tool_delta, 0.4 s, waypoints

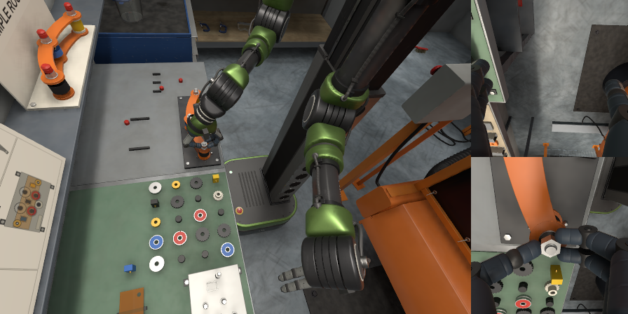R -31 633 430, 6 100 2, 92 -6 38, 13, tips 0 -16 128, 12 14 129, -12 15 130. L 257 572 32, -1 100 -9, 99 2 13, 126, tips 0 75 145, 12 -74 147, -12 -74 147. Base. Camera 702, 10 84 53, 99 -12 0

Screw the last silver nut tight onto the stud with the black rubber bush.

R500500500501494609487t500506498i500497499m500495498 L500500500 B500500500
